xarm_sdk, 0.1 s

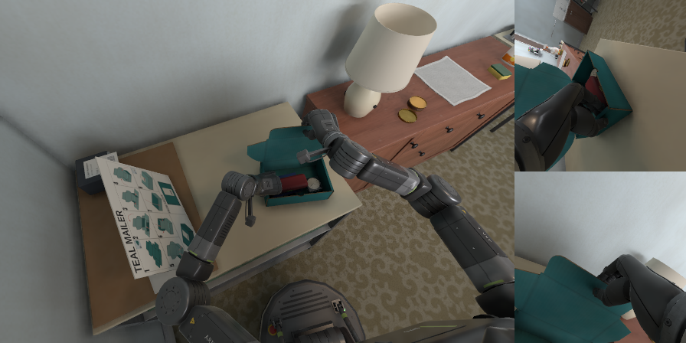R 633 15 1072, 52 4 -85, 85 -5 52, 0, tips 15 38 124, 20 52 125, 3 51 125, -12 52 121, -28 55 109. L 543 145 868, 35 -2 -94, 4 100 -1, 4, tips 15 -35 124, 23 -54 126, 5 -56 125, -12 -56 122, -27 -51 109. Base. Camera 211 286 1629, 48 -14 -87, -23 -97 4
right.set_servo_cartesian([633.4, 14.5, 1072.0, 148.7, -3.4, 88.4])
right.set_gripper_position(0)
right.move_thumb(15.4, 38.3, 124.1)
right.move_index(20.1, 51.8, 124.7)
right.move_middle(3.3, 51.5, 124.7)
right.move_ring(-12.0, 52.1, 121.4)
right.move_little(-27.8, 54.9, 109.5)
left.set_servo_cartesian([542.5, 145.2, 867.8, -179.5, 20.4, 178.1])
left.set_gripper_position(39)
left.move_thumb(15.1, -35.4, 123.9)
left.move_index(22.6, -54.0, 126.2)
left.move_middle(4.5, -55.7, 125.3)
left.move_ring(-12.5, -56.0, 121.7)
left.move_little(-27.4, -51.1, 109.4)
base.move(0.0, 0.0, 0.0)

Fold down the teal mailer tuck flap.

right.set_servo_cartesian([620.5, 15.2, 1063.3, 137.0, -2.8, 88.5])
right.move_thumb(17.5, 59.5, 115.5)
right.move_index(19.8, 41.9, 120.5)
right.move_middle(4.1, 45.7, 121.7)
right.move_ring(-11.6, 49.3, 120.2)
right.move_little(-27.0, 52.1, 108.5)
left.set_servo_cartesian([542.3, 146.1, 863.9, -179.7, 20.0, 178.1])
left.set_gripper_position(0)
left.move_thumb(18.3, -57.5, 115.0)
left.move_index(20.4, -40.7, 120.9)
left.move_middle(4.7, -49.8, 122.7)
left.move_ring(-12.0, -52.2, 120.3)
left.move_little(-27.5, -50.7, 109.4)
base.move(-0.1, -0.1, 0.0)
